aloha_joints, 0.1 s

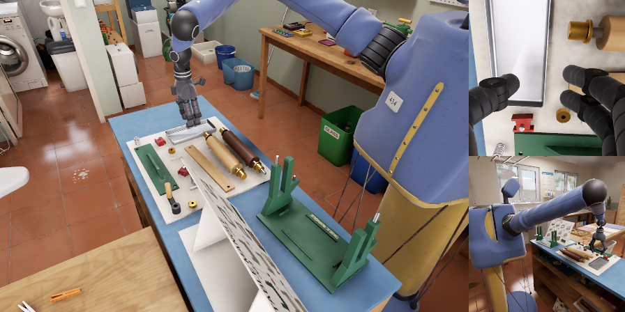R joints 128 50 -135 105 -71 19 34, 736 -424 987, -1 0 -100, -26 97 0, 46, tips 0 -42 177, 15 26 178, -15 26 178. Torso joints 644. Base. Camera 831 580 1595, -21 -75 -62, -96 27 0
[2.238, 0.870, -2.351, 1.836, -1.243, 0.334, 0.591, 0.30, 0.000, -0.042, 0.177, 0.015, 0.026, 0.178, -0.015, 0.026, 0.178, 0.644, 0.000, 0.000, 0.000]

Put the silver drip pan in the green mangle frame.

[2.215, 0.883, -2.321, 1.841, -1.257, 0.310, 0.594, 0.20, 0.000, -0.029, 0.177, 0.015, 0.021, 0.178, -0.015, 0.021, 0.178, 0.643, 0.000, 0.000, 0.000]
